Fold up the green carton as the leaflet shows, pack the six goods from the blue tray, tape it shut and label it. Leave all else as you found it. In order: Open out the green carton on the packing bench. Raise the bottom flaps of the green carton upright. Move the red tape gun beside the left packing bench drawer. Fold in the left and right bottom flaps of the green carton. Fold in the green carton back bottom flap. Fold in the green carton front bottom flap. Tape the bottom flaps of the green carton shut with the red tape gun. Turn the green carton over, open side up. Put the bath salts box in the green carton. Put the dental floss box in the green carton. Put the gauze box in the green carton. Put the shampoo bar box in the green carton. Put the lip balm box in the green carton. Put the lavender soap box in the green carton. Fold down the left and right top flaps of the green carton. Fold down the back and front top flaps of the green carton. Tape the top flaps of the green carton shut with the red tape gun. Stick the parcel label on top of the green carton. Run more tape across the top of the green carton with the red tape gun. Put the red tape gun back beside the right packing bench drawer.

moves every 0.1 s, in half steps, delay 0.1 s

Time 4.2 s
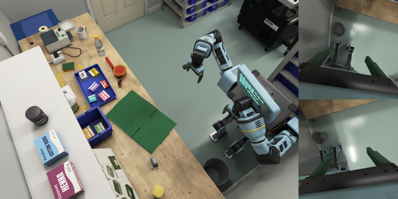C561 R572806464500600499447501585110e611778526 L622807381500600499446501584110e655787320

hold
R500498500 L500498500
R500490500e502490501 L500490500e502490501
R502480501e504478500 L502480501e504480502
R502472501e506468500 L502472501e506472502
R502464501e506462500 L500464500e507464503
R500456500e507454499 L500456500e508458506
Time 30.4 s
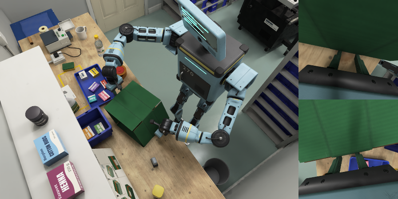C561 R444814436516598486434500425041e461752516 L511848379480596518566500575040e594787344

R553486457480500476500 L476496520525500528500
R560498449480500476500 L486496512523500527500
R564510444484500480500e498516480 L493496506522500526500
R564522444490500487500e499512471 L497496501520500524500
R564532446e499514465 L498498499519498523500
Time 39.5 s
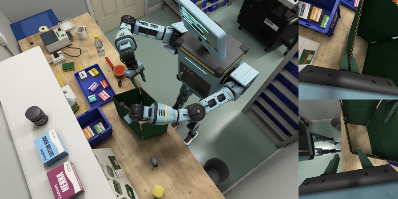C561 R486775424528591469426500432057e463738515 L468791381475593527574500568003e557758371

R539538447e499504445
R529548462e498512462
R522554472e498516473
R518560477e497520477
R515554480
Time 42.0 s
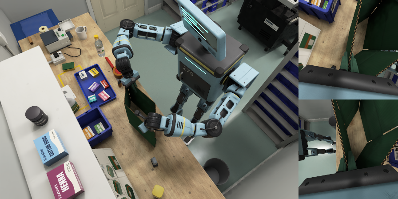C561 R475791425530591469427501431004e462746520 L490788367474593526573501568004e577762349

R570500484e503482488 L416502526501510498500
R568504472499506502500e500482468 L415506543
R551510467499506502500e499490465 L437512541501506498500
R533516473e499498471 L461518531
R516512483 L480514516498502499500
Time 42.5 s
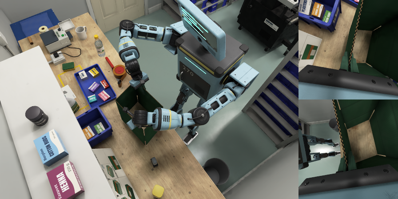C561 R490792421528591468424500435003e462744515 L472790373477593528576500565003e560756366

R505506493500502500500 L493508506
hold
hold
R500502500
R500502500500500500533 L498506499498500499533
hold
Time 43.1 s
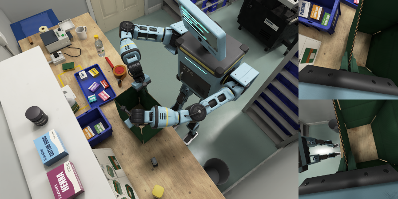C561 R492793418527591467423500436003e462744513 L470791375476593528577500564003e558756370

R500502500
L500498500
R499498502 L502496501
R493470512 L506468490
R481434525 L514432478
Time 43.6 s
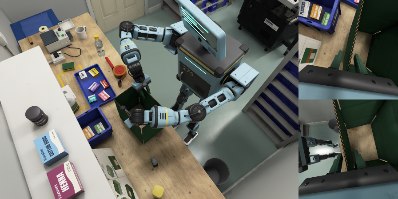C561 R492794419527591467423500436036e462744513 L470791375477593527577500564036e557756370

R470424535501500503500 L519422486500484496500
R466444540502502505500e508478538 L519436506500464489505
R460468540501502509500e507486540 L518456525500446485500
R455486540502500512500e506498537 L514472538500434480503
R453494539502500512500e506504537 L513480547498428478500
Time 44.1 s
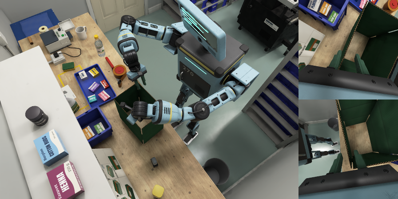C561 R484778428523592467422497437036e463739522 L474775375477595521559496581041e560748368

R453496539502500512500e506504537 L514480549498426478503
R455498540502500512500e507504535 L517482548498424478500
R456496538502502512500 L517482548498424478503
R456494538501502513500 L516476550498426480500
R456498538502500512500 L518482551500426480500e483470541
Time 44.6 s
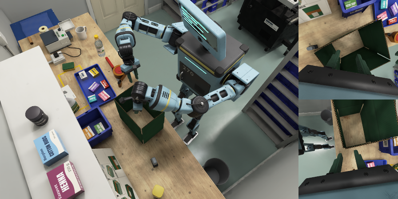C561 R471777439513594468423489437036e465740532 L478769388486599505491493599049e557742374

R453498539502500512500 L518482551501424481500e489464537
R454496537501502513500 L518484551505424483500e492468534
R456496538501502513500 L514490554509424489500e498474521
R456496538500500511500 L514492556512424492505e507484505
R456498538502500512500 L514498556516424494500e506496492
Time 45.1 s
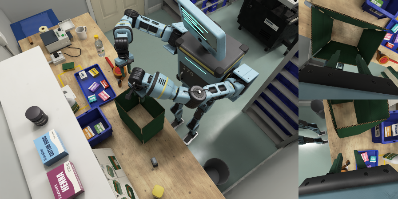C561 R459776449501595469424481438036e468743541 L483764402499600503427497568049e555734383

R453500539502502512500 L512500555517424496500e507502483
R454498537501502513500 L512498555516424498500
R456496538501500513500 L512498555516424498505
R456498538502500512500 L512502555517424496497
R453498539502502512500 L510500554517424496500
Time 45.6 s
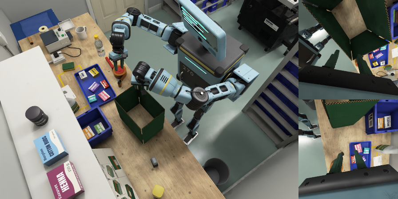C561 R446775460490595470427473438036e470745548 L486764417494599516400494503054e557734379

R453498539501502513500 L510498554515424495500e512490488
R456498538501500513500 L509498551515426495500e510484491
R472498525 L507498535512450498500
R490500509 L503500514504480500500
hold
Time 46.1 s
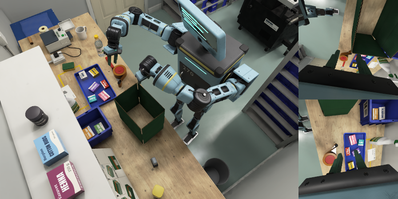C561 R435775470481594471429466438036e473749554 L489764431484596522419500442051e559732376

L499500497
R500500500
B500499500
B499496500
B498493499
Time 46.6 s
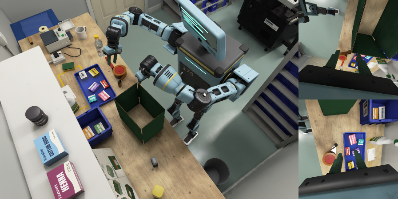C561 R435775470481594471429466438036e473749554 L489764431484596522420500440051e559732376

B498490499
B497487499
B496484499
B496481499
B496478499
